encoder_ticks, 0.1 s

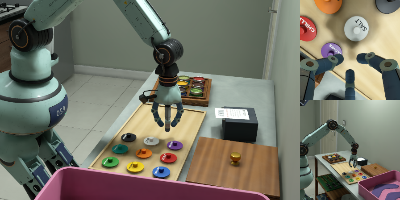R joints 12 37 92 3 42 -117, 519 -111 874, 1 0 -100, -24 97 0, 28, tips 0 -22 146, 19 11 147, -19 11 147. Torso joints 271. Base. Camera 764 -1198 1484, -25 87 -42, 96 27 0
2181,2472,3094,2077,2531,715,28,0,-22,146,19,11,147,-19,11,147,271,0,0,2048

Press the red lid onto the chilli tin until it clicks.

2232,2510,3021,2080,2565,672,28,0,-22,146,20,11,146,-19,11,147,271,0,0,2048
